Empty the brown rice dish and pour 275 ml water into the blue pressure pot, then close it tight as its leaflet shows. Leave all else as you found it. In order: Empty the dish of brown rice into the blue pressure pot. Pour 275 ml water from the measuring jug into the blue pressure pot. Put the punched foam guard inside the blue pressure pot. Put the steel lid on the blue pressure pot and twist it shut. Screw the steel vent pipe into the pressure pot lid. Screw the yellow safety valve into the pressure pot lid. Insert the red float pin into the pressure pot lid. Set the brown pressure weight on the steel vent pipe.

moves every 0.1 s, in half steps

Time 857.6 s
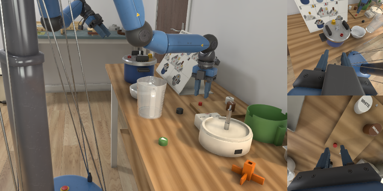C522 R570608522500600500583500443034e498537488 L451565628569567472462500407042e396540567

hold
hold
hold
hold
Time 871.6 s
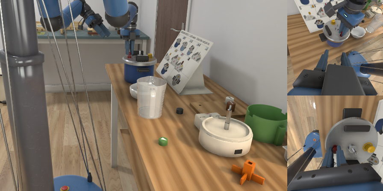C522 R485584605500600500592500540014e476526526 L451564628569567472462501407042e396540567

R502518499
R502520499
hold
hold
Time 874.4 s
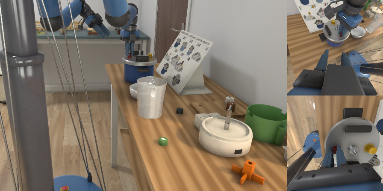C522 R485586606500600501592499540014e476526526 L451564627569567473462501407042e396540567

hold
hold
R502516499
R502510499
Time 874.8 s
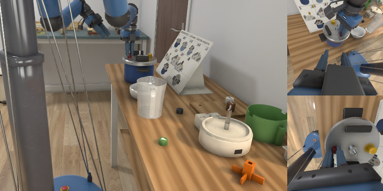C522 R485586606500600501592499540014e476526526 L451564628569567473462501407042e396540567

R502502499
R502496499
hold
hold
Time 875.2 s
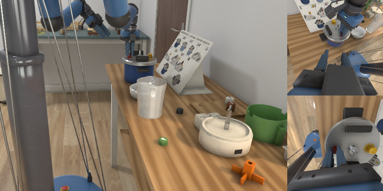C522 R485586606500600500592500540014e476526526 L451565628569567472462500407042e396541567

hold
hold
hold
hold
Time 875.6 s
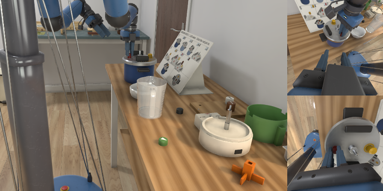C522 R485586606500600500592500540014e476526526 L451565628569567472462500407042e396540567

hold
hold
hold
hold
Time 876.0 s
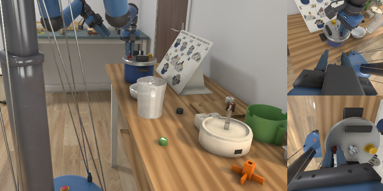C522 R485586606500600500592500540014e476526526 L451565628569567472462500407042e396540567

hold
hold
hold
hold
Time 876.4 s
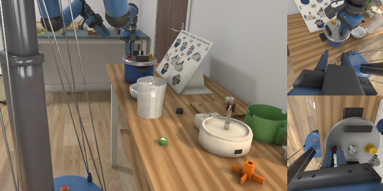C522 R485586606500600500592500540014e476526526 L451565628569567472462500407042e396540567

hold
hold
hold
hold
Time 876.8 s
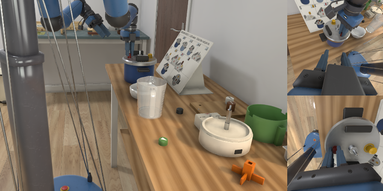C522 R485586606500600500592500540014e476526526 L451565628569567472462500407042e396540567

hold
hold
hold
hold
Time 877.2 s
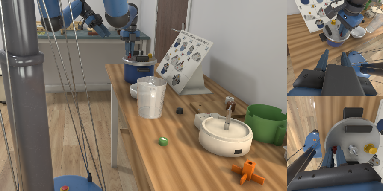C522 R485586606500600500592500540014e476526526 L451565628569567472462500407042e396540567

hold
hold
hold
hold
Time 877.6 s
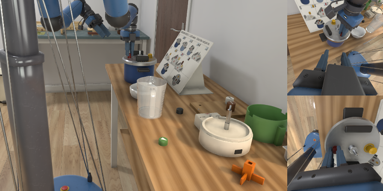C522 R485586606500600500592500540014e476526526 L451565628569567472462500407042e396540567

hold
hold
hold
hold
